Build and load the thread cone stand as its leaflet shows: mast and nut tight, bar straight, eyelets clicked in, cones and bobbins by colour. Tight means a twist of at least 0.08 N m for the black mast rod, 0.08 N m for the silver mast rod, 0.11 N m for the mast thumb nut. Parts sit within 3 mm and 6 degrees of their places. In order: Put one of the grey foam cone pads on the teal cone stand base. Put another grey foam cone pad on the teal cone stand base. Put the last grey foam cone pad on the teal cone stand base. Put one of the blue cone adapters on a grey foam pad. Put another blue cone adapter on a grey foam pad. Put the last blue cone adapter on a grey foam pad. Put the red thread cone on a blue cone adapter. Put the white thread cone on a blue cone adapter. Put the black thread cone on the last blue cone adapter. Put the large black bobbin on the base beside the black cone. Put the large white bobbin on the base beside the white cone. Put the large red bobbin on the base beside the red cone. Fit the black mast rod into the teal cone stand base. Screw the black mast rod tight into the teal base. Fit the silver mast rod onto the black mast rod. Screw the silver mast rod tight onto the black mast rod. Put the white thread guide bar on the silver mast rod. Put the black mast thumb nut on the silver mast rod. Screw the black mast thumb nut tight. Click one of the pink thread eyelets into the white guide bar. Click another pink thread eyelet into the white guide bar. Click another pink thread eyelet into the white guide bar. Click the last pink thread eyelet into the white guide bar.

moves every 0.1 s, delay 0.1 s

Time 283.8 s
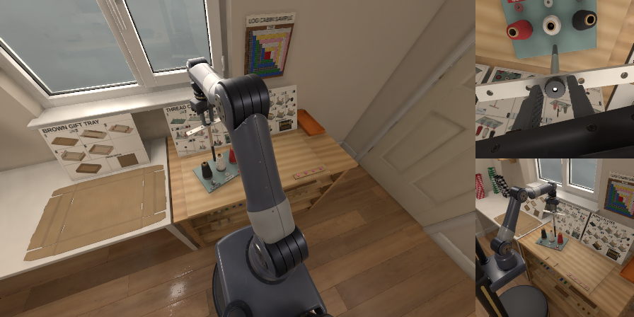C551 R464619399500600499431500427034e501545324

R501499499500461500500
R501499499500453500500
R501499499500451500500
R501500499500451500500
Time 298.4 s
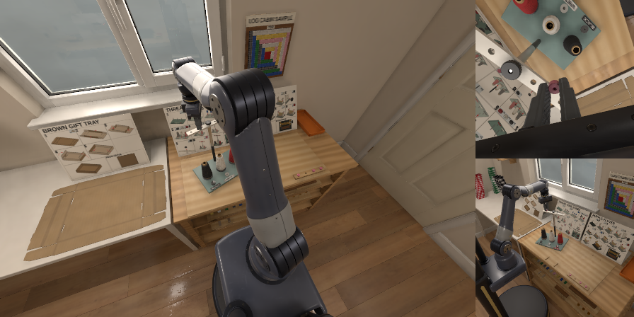C551 R452613385501600500510500400014e496541316

R487513501500499500500
R498511500
hold
hold
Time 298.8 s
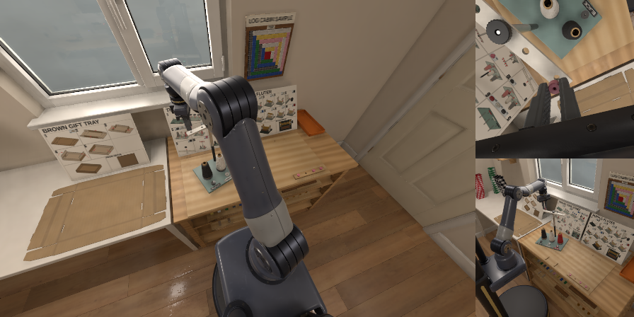C551 R446616386501600500512500401014e494544317

hold
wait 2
R503499499
hold
hold
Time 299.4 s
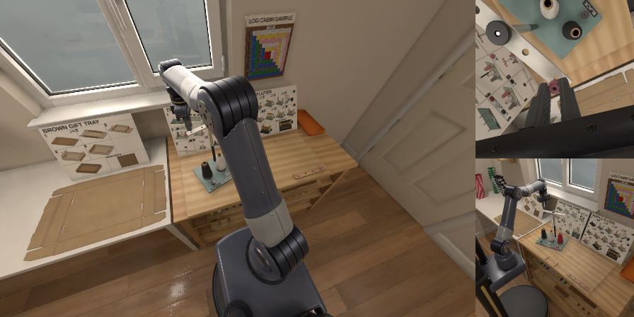C551 R446616386501600500512500401014e494543317

hold
R501500499
R502502498
R502503497
R501503498
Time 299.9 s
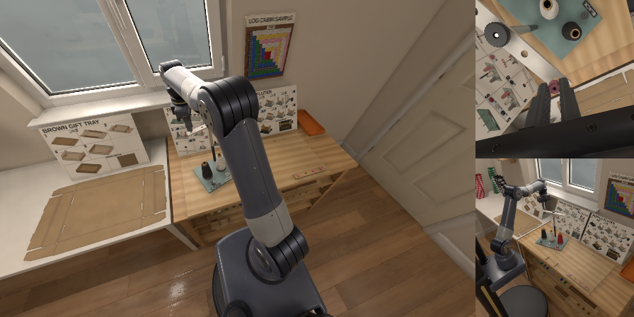C551 R446617385501600500512500401014e494543317

R501504498
R501505499
R501504499
R501504499
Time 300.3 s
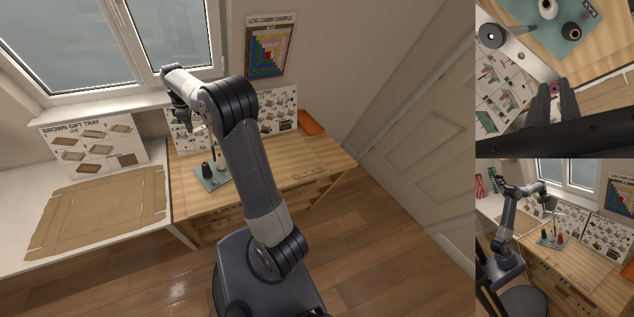C551 R446619385501600500512500401014e494543317

R501502499
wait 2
R501502500
R501505500
R502507499
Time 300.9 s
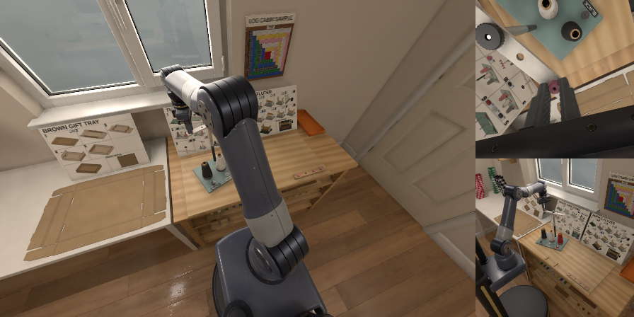C551 R446620385501600500512500401014e494543317

R502509499
R502509500
hold
hold
R502506500
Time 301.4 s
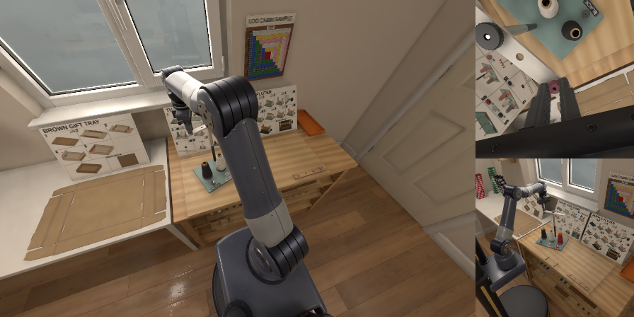C550 R449621384500600501513501401014e498543317

R502503500
R502501500
R502499500
R502498500
hold
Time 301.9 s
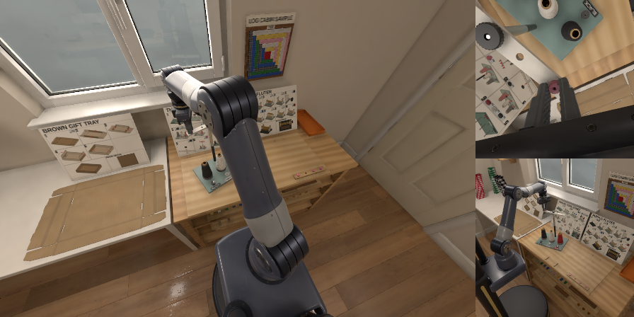C551 R446620385500600500512500401014e494543317

hold
R501498499
hold
hold
R501498499500500500512
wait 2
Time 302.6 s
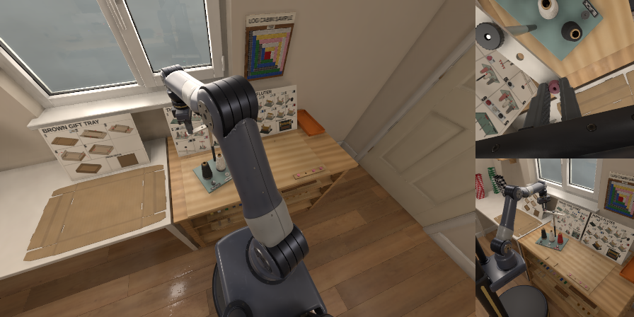C551 R446620385501600500512500401019e494543317

hold
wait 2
R502488499
R506476499
R522472497
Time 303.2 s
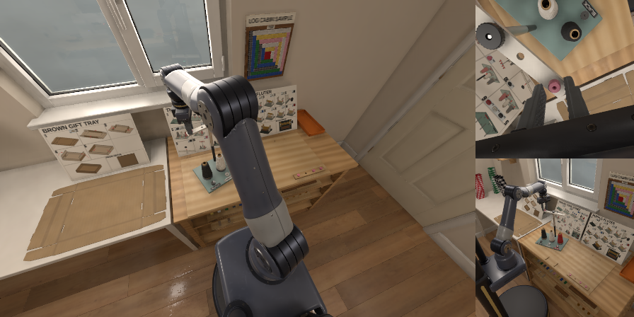C551 R447617385501600500512500401026e495542316

R538478496
R548497495
R553518494
R554528494
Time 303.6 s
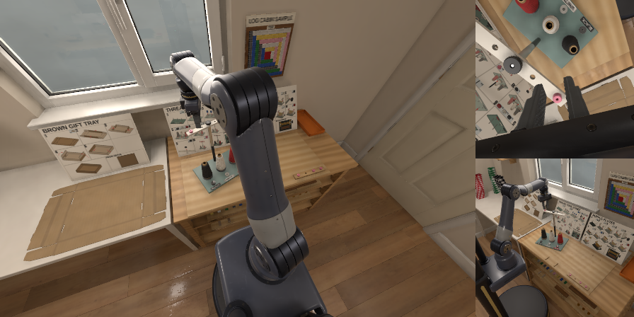C551 R460611384500600500512500401026e503537312

R553529495
R553529495
R553530495500500500503
R553530495
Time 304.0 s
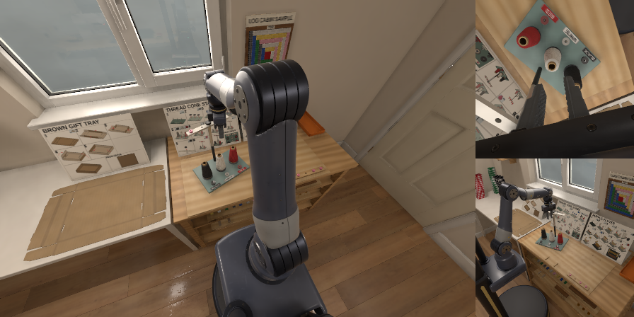C551 R486625381500600500512500401027e514533308

R553530495
R553530494
R553530494
R553529495
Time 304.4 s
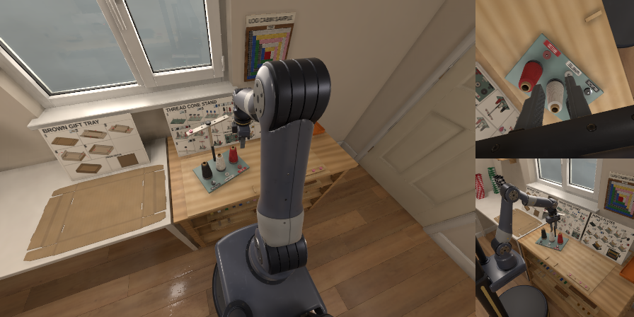C551 R509639379499600500512500401029e521533310

R554530495
R553530495501500499500
R553530495
R553530495
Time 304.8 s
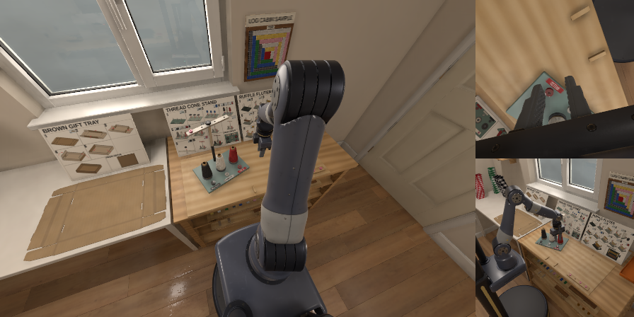C551 R532652377499600500512500401029e530536316

R553529495
R553530495
R553530495500500499503
R553529495
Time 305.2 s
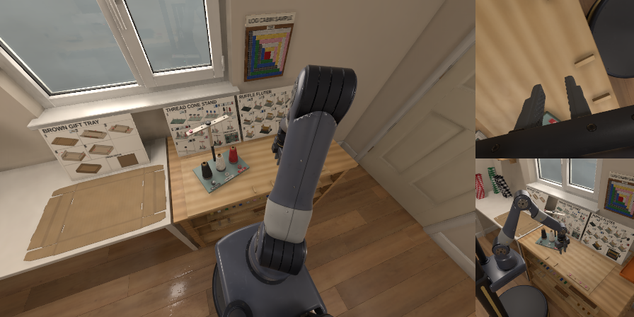C551 R552664375499600500512500401029e539540322

R553529495
R552530495
R548528496
R533525497
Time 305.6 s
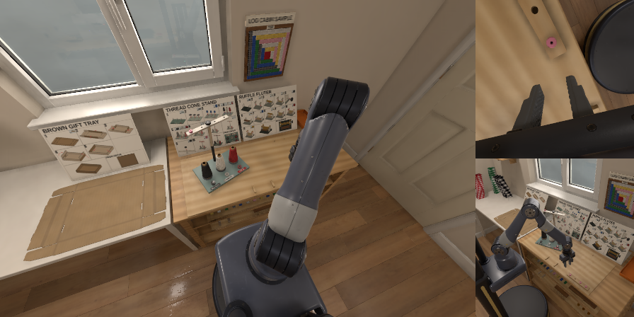C551 R575677373499600500512500401032e554549328

R516521499
R505512500
hold
hold
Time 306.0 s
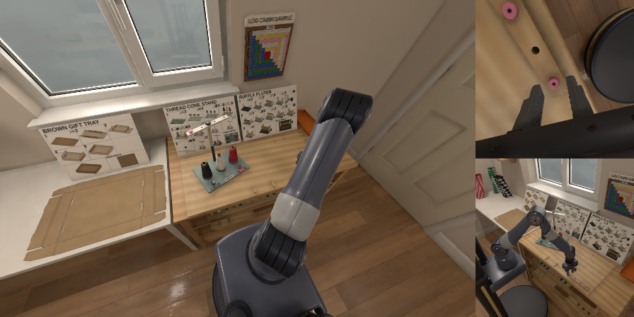C551 R584686372499600500512500401032e561556331

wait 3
R499499500
R498499500
hold
hold
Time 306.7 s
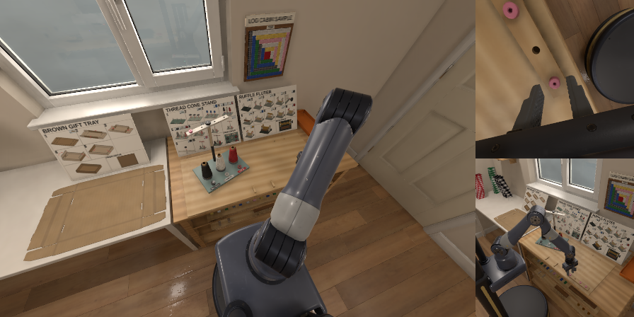C551 R584686372500600500512500401032e561556331

hold
R499505500
R499511500
R499511500
R500508499
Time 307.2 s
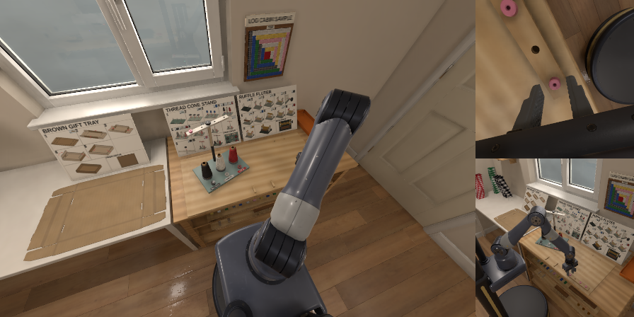C551 R584689372500600500512500401032e561558333

R500504499
hold
hold
R500499499500500500475
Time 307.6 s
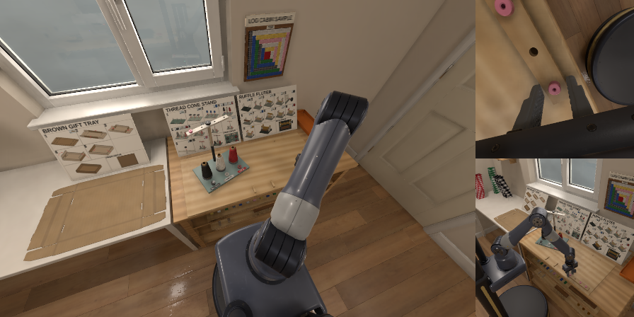C551 R584691372500600500512500401032e562559334

hold
hold
R499500500
hold
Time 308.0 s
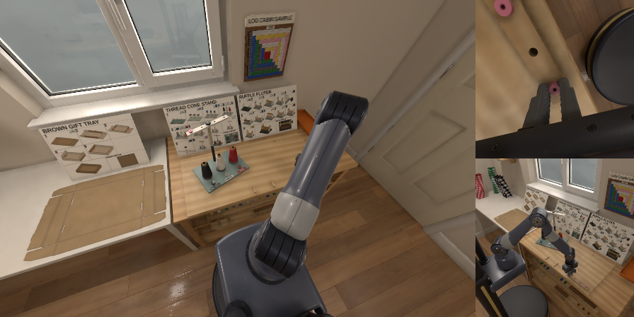C551 R584691372500600500512500401015e562559334

hold
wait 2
R498490500
R494479500500499500500
R479471502500498500500
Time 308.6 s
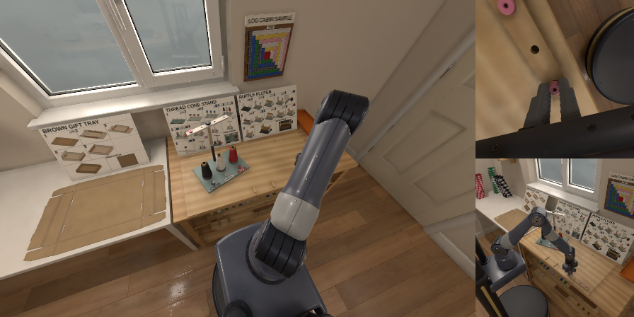C551 R583688372500600500512500401014e561558333

R463468506500497500500
R454468508500496500500
R451468508500495500500
R451469507500495500500
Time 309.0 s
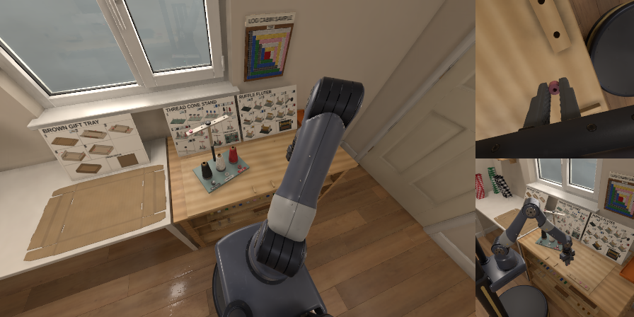C551 R567675375500600500517500401014e550548328

R451469507500496501500
R451468507500496501500
R452468508499496501500
R451468508499496501500
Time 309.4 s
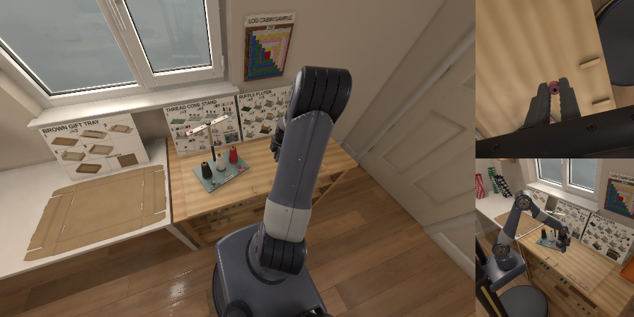C551 R546661378501600500524500403014e537540322

R451468508500496501500
R452469507500495500500
R452469508500495500500
R452469508500496501500
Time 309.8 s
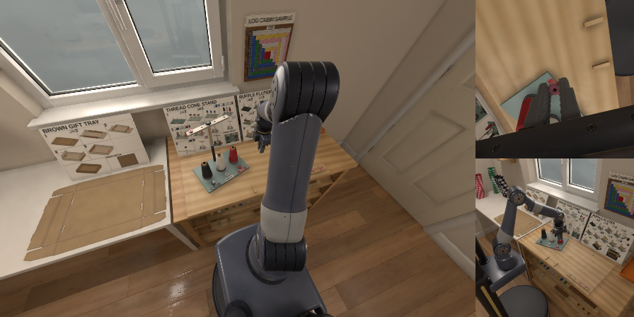C551 R522645383501600500531500405014e524535315

R451468507500496501500
R452468507500496501500
R452468507500496501500
R453469508500495500500
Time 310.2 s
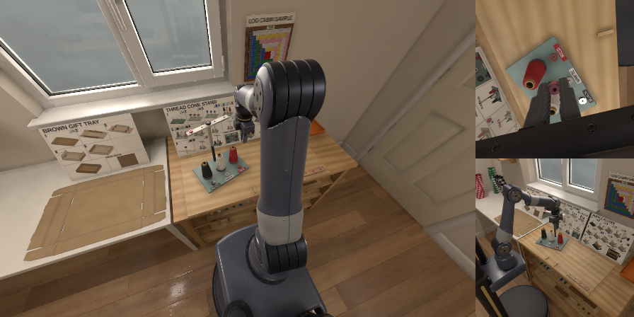C551 R503633386500600500536500407014e519534312

R452468508500495500500
R451468507500496501500
R453469507500496501500
R453469508500496500500
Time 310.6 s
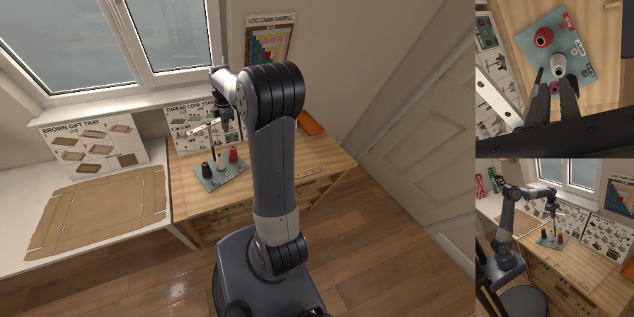C551 R479618390501600500543500410014e510536313

R453471508500496500500
R455485506500496501500
R461502506500496501500
R476514504
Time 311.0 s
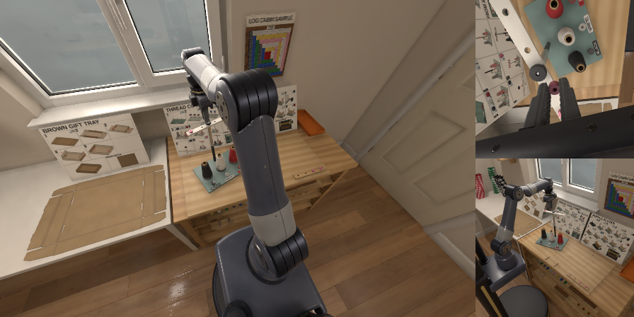C551 R460611393501600500549500413014e500542319

R491518501
R500512500
hold
hold
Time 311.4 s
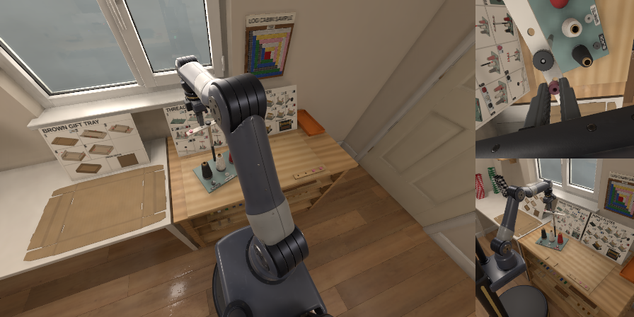C551 R457616394500600500549500413014e499544320

R501499499
hold
hold
R502499499
hold
R502499499
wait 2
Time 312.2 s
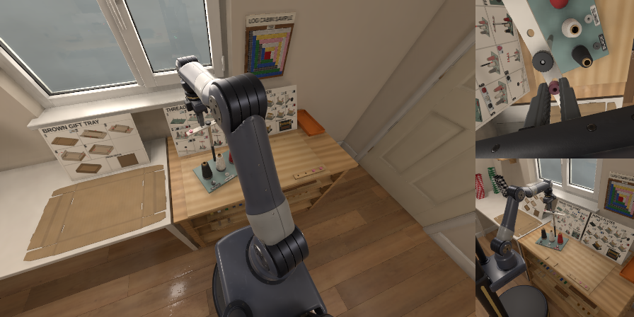C551 R458616393500600500549500413014e499543320

R501500499
R501502499
R501504499
R501504499
R500504499
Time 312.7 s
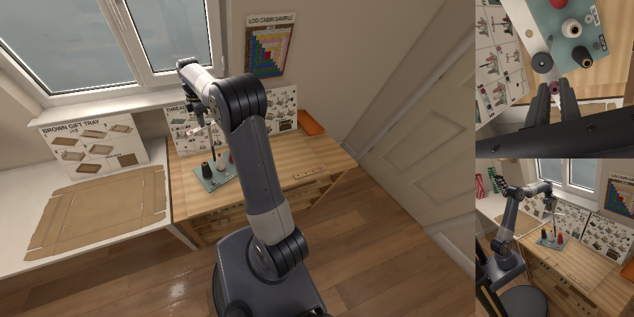C551 R458618393500600500549500413014e499544320

R500504499
R501504499
R502503499
R501502499
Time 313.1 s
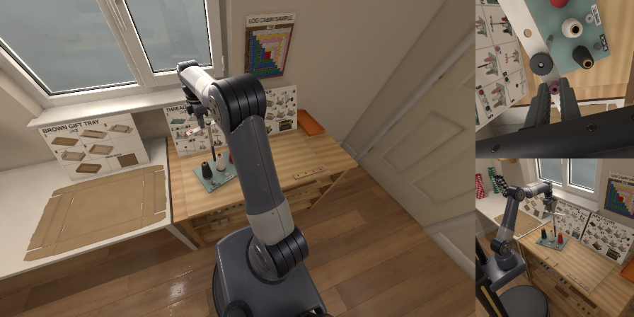C551 R457620393500600500549500413014e499544321

R501501499
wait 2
R501502500
R501504500
R501507499
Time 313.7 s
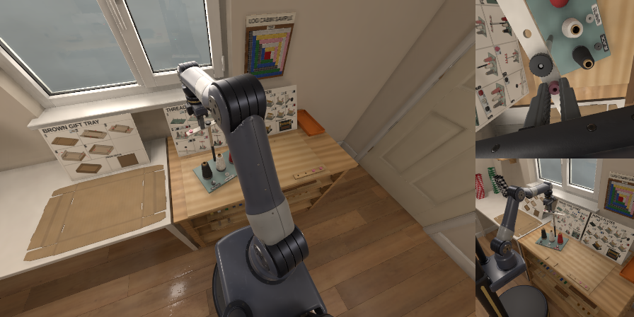C551 R457620393500600500549500413014e499544321

R501509499
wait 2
R502505499
R502503499
R501500499
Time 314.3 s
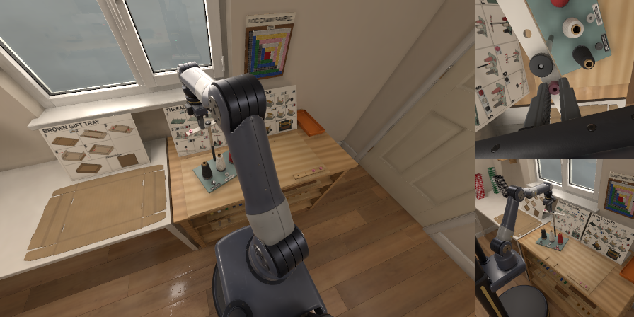C550 R460621392500600501550501413014e502544320

R501498499
R501497499
hold
hold
R501499499
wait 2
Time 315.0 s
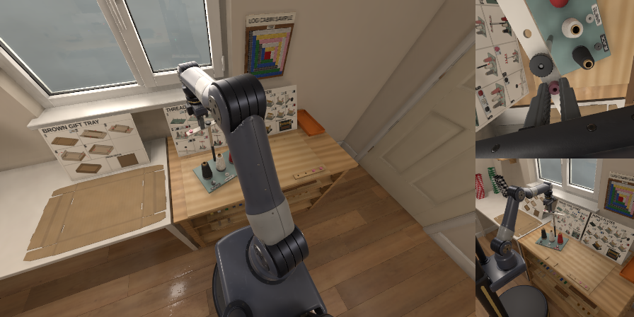C551 R457621393500600500549500413014e499544321

hold
R501499499500500500512
hold
hold
hold
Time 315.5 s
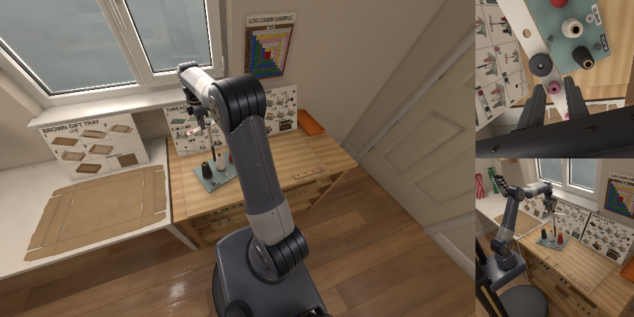C551 R457621393500600500549500413026e499544321

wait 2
R502487499
R506475499
R520469497
R535474496
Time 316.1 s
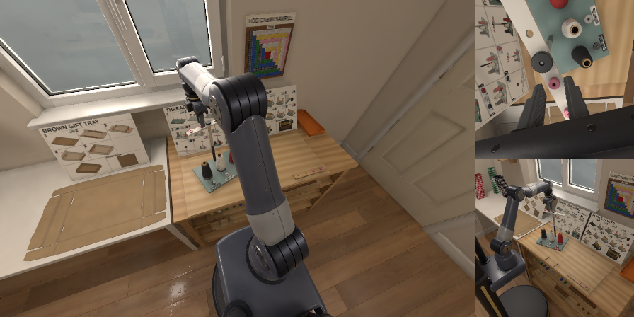C551 R458615393500600500549500413026e499543320

R547493495
R553514495
R554525495
R554527495
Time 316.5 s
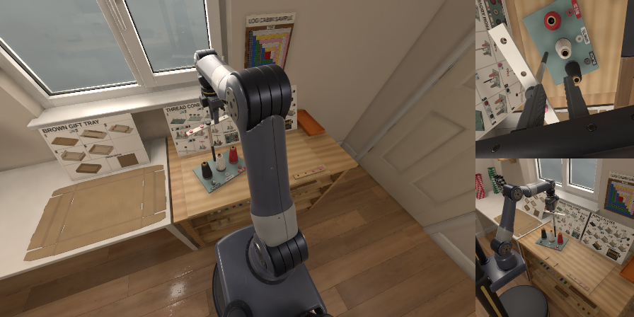C551 R479614391500600500549500413026e511536314

R554527495
R554528495500500499503
R553527495
R553527495
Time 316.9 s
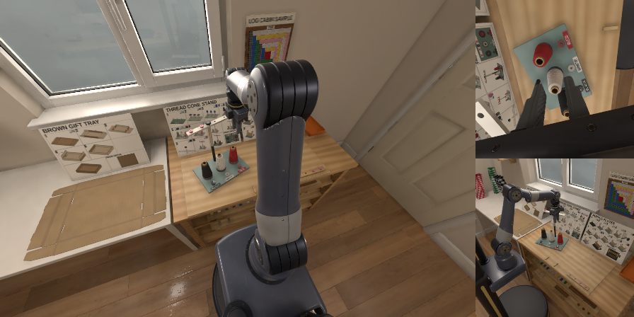C551 R500625390500600500549500413029e517534312

R554527495
R554528495
R553527495
R554527495
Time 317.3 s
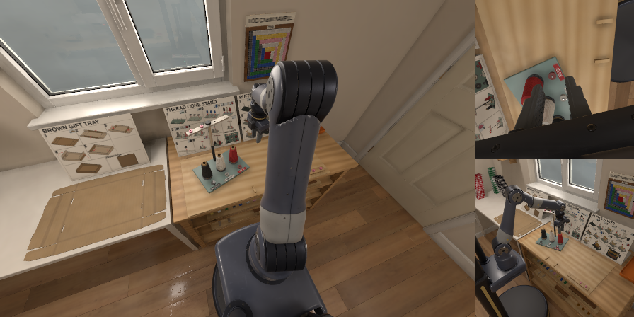C551 R523637388500600500549500413029e525535314

R553528495
R553527495
R554528495
R554527495
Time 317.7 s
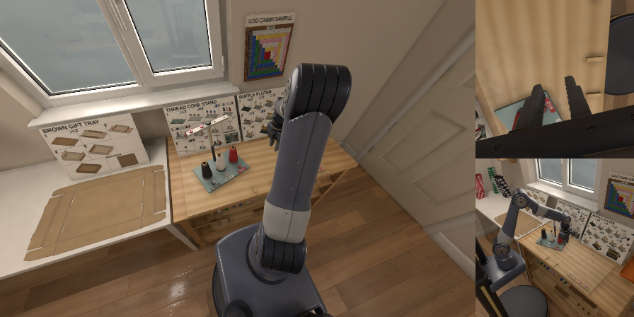C551 R550651385500600500549500413029e538540321

R553527495
R553527495
R553527495
R554528495
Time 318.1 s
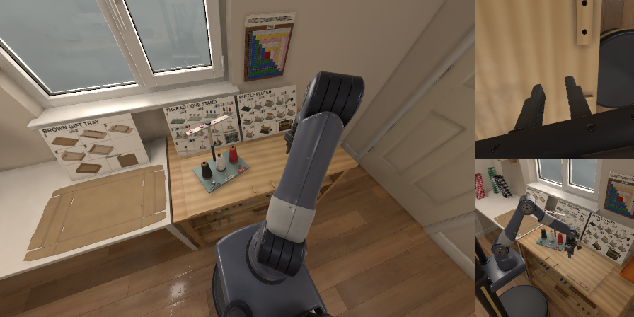C551 R573663383499600500549500413029e551547327

R553527495
R553527496500500499503
R553527496
R548526495
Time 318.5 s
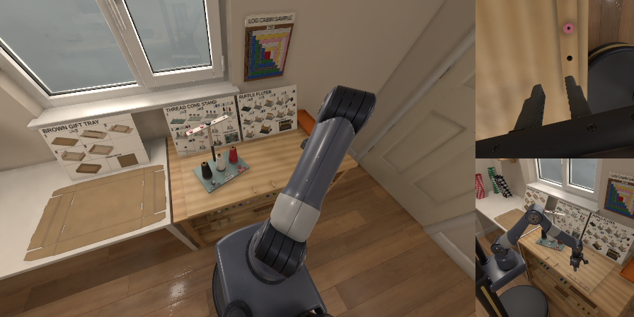C551 R596676381499600500549500413032e566559331

R532524496
R515520499
R505511500
hold
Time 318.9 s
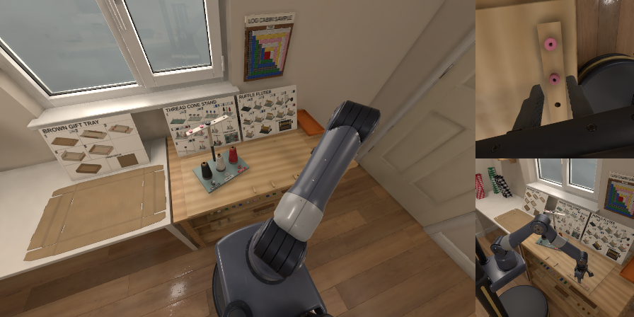C551 R608685380499600500549500413032e572566332

hold
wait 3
R499500500
R498500500
hold
